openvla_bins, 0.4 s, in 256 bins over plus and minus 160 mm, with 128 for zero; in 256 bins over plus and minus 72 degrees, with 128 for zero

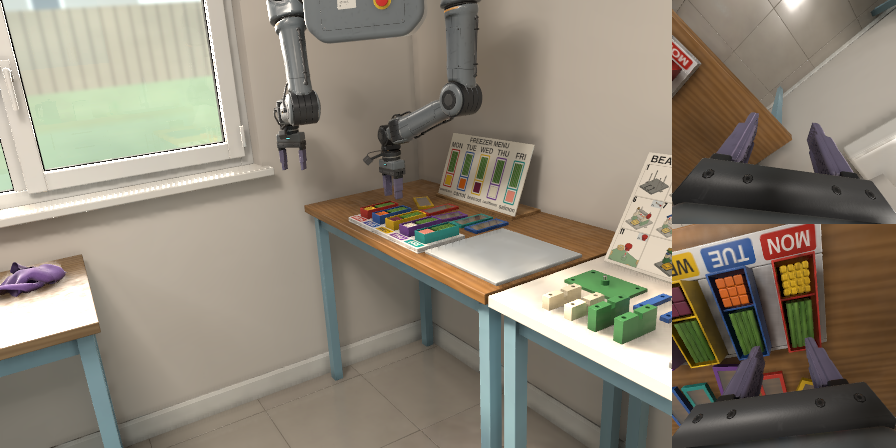R 202 -107 1976, 9 95 30, -46 -23 86, 55. L -153 -212 2063, 9 95 30, -92 -4 40, 66. Base. Camera 1400, -9 -95 -30

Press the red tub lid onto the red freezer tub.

203 122 136 128 128 128 185 128 128 128 128 128 128 180 128 128 128
